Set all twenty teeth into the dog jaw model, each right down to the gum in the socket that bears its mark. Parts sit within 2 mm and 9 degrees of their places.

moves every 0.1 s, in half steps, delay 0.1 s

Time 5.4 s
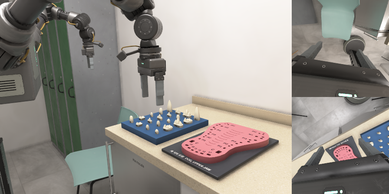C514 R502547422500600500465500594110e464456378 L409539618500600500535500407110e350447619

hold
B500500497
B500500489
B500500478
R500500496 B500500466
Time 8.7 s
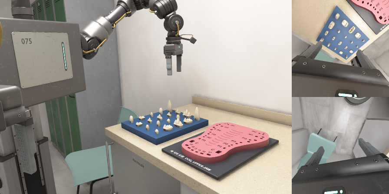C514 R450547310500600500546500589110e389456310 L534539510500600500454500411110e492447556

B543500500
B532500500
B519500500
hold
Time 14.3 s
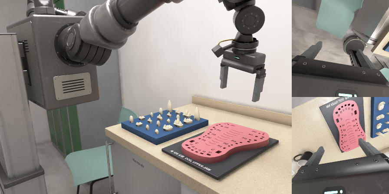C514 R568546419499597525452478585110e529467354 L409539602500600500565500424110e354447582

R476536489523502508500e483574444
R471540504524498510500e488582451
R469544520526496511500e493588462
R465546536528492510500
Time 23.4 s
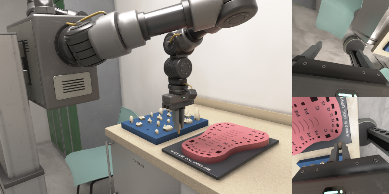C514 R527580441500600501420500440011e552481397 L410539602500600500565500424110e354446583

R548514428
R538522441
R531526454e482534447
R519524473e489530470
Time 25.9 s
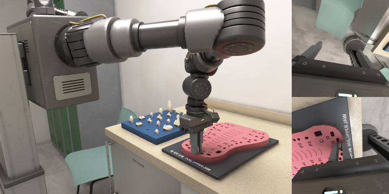C514 R537594425500600500420500440021e548497372 L409539602500600500565500424110e354447582

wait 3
R500490500
R500476500
R498458501
R498448505
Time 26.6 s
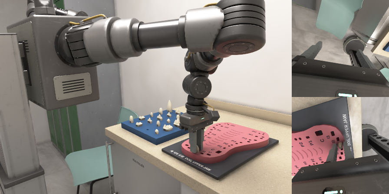C514 R537592425500600500420500440021e547496371 L410539602500600500565500424110e354447582

R490452528
R482462555
R473472585e533460603
R468478605
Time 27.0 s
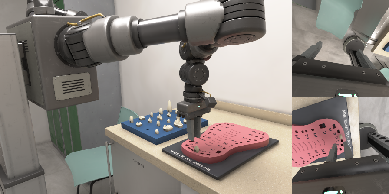C514 R535582432500600500420500440021e550489382 L409538601500600500565500424110e354447582

R463484613
R461488614500500500505
R462490611
R463492613e496480634
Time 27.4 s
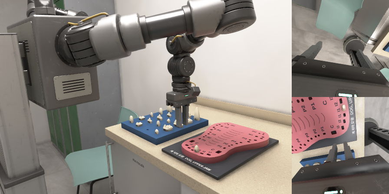C514 R528579452500600499420500440021e554485403 L409539602500600500565500424110e354447582

R461494614
R462494616
R462496616
R463498613
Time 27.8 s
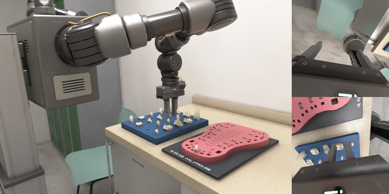C514 R520577475500600499420500440026e551482430 L409539602500600500565500424110e354447582

R462500611e459498609
R462502611
R463504613
R461508614
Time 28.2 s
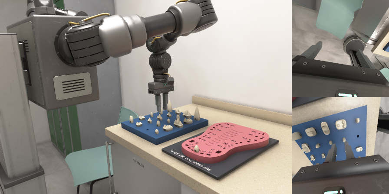C514 R513577497500600499420500440026e543482452 L409539602500600500565500424110e354447582

R465510608
R468514598
R472518583e445514569
R478520566
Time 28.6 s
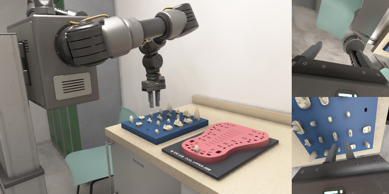C514 R505579519500600499420500440026e532486470 L409539602500600500565500424110e354447582

R486522545
R494524526
R498516512
hold
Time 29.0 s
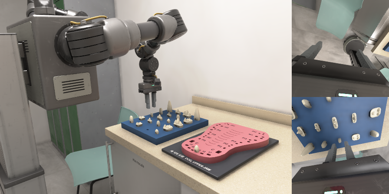C514 R502584529500600499420500440026e524489479 L409539602500600500565500424110e354447582

hold
hold
hold
R502518499
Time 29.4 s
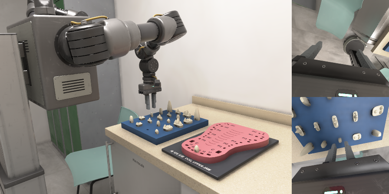C514 R502585530500600500420500440026e524490479 L409539602500600500565500424110e354447582

R504538498
R504548498
R502546499
R499534498
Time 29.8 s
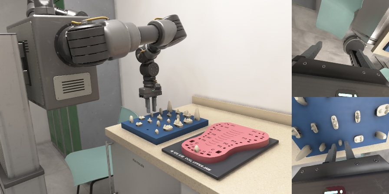C514 R502592530500600500420500440026e524496480 L409539602500600500565500424110e354447582

R499520498
hold
R500502500
hold
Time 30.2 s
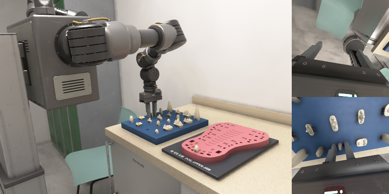C514 R502596530500600500420500440026e524498480 L409539602500600500565500424110e354447582

R500500500500500500474
hold
hold
hold
hold
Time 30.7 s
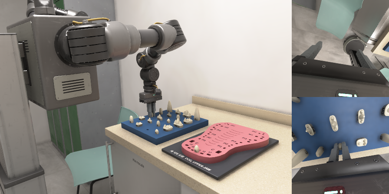C514 R502596530500600500420500440011e524498480 L409539602500600500565500424110e354447582

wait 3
R500490500
R500478500
R502464499
R501454497
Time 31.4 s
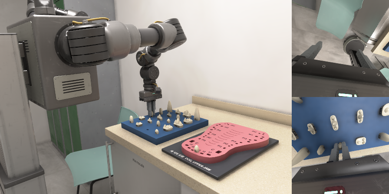C514 R502593530500600500420500440011e524496480 L409539602500600500565500424110e354447582

R504448483
R511444465e524450468
R519450438
R527458415
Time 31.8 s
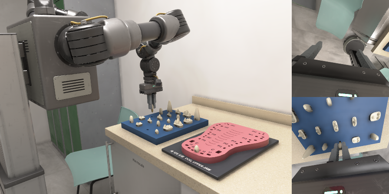C514 R504582525501600500420501440011e527489476 L409539602500600500565500424110e354447582

R531472400
R534480395
R534486395
R532488395e546484409
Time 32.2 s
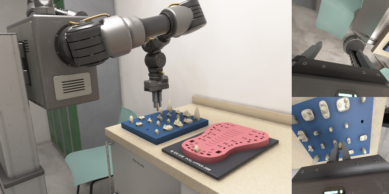C514 R511576503500600500420500440011e541482456 L410539602500600500565500424110e354447582

R531492394e543486406
R531496394e538492404
R533500393e535498398
R534502395e530502396
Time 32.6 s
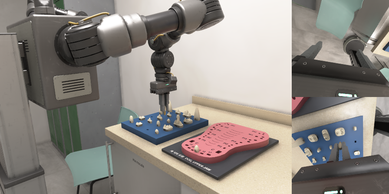C514 R517575484500600500420500440011e548481442 L409539602500600500565500424110e354447582

R533504393e527506389
R533506393e519508386
R532508395e512510384
R532510395e506514380
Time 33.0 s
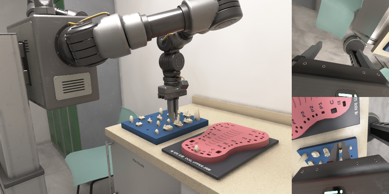C514 R524576463500600500420500440011e553482419 L409539602500600500565500424110e354447582

R532514395e498520377
R533518397
R529520405
R525522416
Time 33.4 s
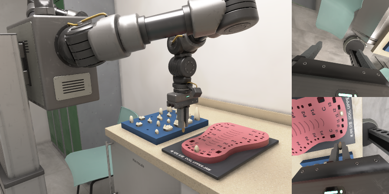C514 R530579442500600500420500440011e553486395 L409539602500600500565500424110e354447582

R519526431
R516528450
R511524469
R507518486
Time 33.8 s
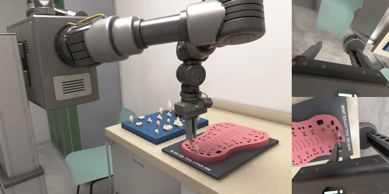C514 R534585429500600500420500440011e549493376 L409539602500600500565500424110e354447582

R502510495
hold
hold
hold
R498502501
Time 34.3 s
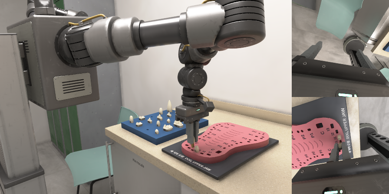C514 R535586428500600500420500440011e549494375 L409539602500600500565500424110e354447582

R498506501
R498514501
R498522501
R498524501
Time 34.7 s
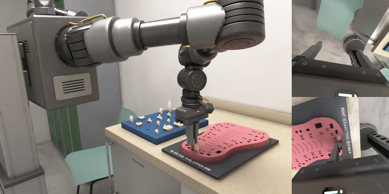C514 R534588428500600500420500440011e549495375 L409539602500600500565500424110e354447582

R500524500
R500522500e503504507
R500518500
hold
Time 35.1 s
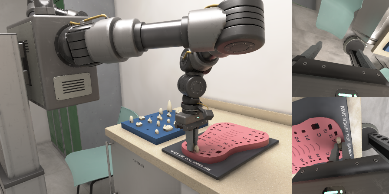C514 R534593428500600500420500440011e550497377 L410539602500600500565500424110e354447582

hold
R500502500
hold
hold
R500502500500500500510
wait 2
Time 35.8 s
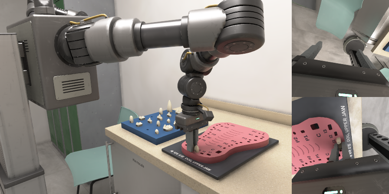C514 R534594428500600500420500440011e550497377 L409539602500600500565500424110e354447582

hold
hold
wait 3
R497490499
R497478499
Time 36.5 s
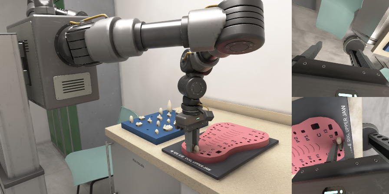C514 R535594429500600500420500440020e550497377 L409539602500600500565500424110e354447582

R500458500
R498450505
R488454529
R478466557
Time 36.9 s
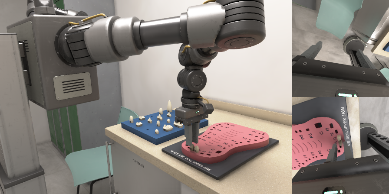C514 R534587429500600500420500440021e549493376 L409539602500600500565500424110e354447582

R471476582
R465480597e524468624
R461484603e517468632
R461486603501500502506e505474630
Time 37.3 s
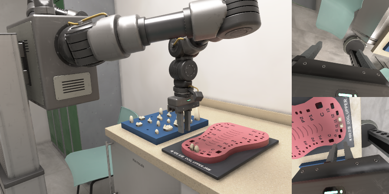C514 R529581443500600499420500440021e553487394 L410539602500600500565500424110e354447582

R461488603
R460490601
R460496601
R461500603
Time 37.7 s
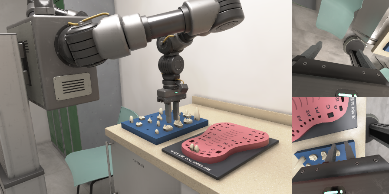C514 R521578464500600500420500440027e553483420 L409539602500600500565500424110e354447582

R462504601
R462508596e467500603
R469514580e468506588
R476520567502500499500
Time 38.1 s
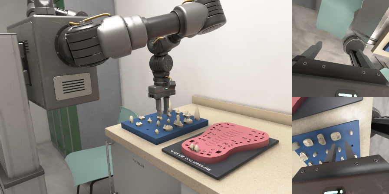C514 R512579487500600499420499440027e546484447 L409539602500600500565500424110e354446582

R484526544
R491526525
R498516510
hold
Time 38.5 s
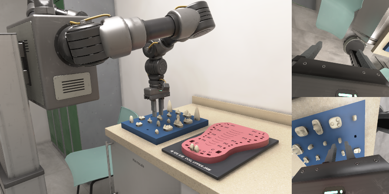C514 R509584495500600500420500440027e544488454 L409539602500600500565500424110e354447582

hold
hold
R503520497
R505540496
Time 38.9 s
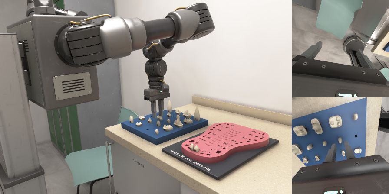C514 R509584495500600500420500440027e544488453 L409539602500600500565500424110e354447582

R505550496
R502546499
R499534498
R497520499
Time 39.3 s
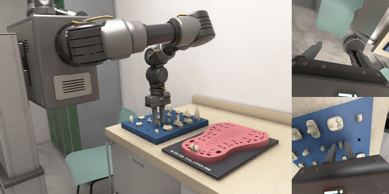C514 R509593494500600500420500440027e544495454 L410539602500600500565500424110e354447582

hold
R500502500
hold
R502500499500500500473
hold
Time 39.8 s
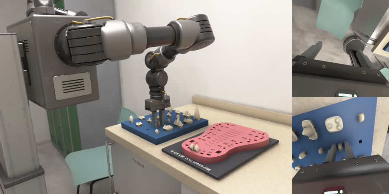C514 R509596494500600500420500440027e544497454 L409539602500600500565500424110e354447582

hold
hold
hold
hold
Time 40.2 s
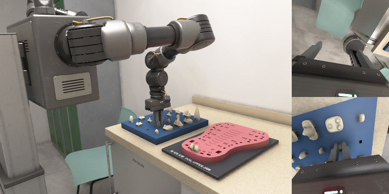C514 R509596494500600500420500440012e544497454 L409539602500600500565500424110e354447582

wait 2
R500490500
R500480500
R500464500
R500454496
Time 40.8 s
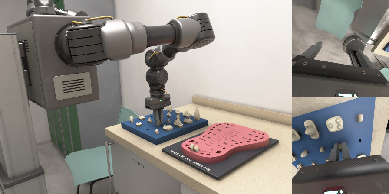C514 R509593494500600500420500440012e544495454 L409539602500600500565500424110e354447582

R507450480e507454475
R515452459
R527454434
R537456417
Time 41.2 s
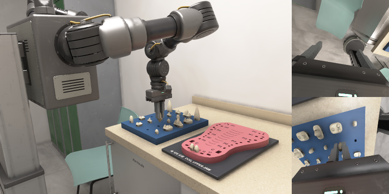C514 R511583489500600500420500440012e546487449 L409539602500600500565500424110e354447583

R542460404
R542464400
R541468398e515476381
R543472397e508480375
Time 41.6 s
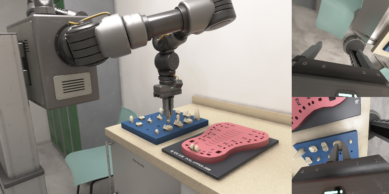C514 R520575470500600501420500440012e552482428 L410539602500600500565500424110e354447583

R543478397e503492368
R543484397e495500365
R544490394
R544496394
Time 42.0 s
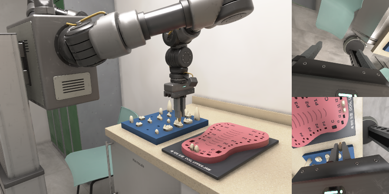C514 R529571450500600500420500440012e553479402 L409539602500600500565500424110e354447582

R543508397
R542522400
R537538413
R528550434
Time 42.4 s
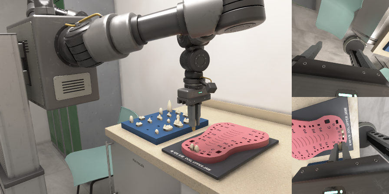C514 R538574429500600501420500440012e547486375 L409539602500600500565500424110e354447582

R519554457
R511550476e494520485
R505538491
R502524499
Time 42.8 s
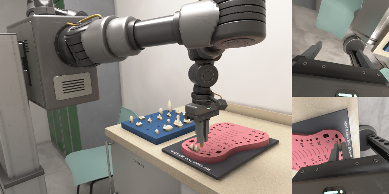C514 R541584421500600500420500440012e544493365 L410539602500600500565500424110e354447582

R500514500
hold
hold
hold
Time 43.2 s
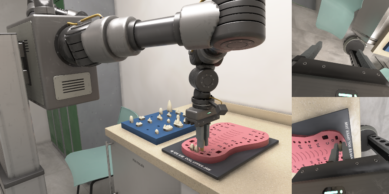C514 R541587421500600500420500440012e544495365 L409539602500600500565500424110e354447583

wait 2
R498502501
R498504501
R498512501
R498518501
R500522500
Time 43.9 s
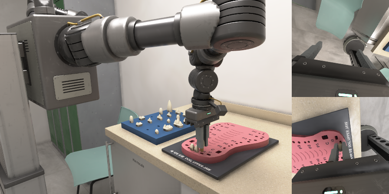C514 R541588421500600500420500440012e544495366 L409539602500600500565500424110e354447583

R500524500
R500522500
R500518500
hold
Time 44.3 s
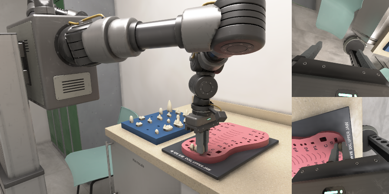C514 R541592421500600500420500440012e545497367 L409539602500600500565500424110e354447583

hold
R498500501
hold
hold
R500500500500500500510
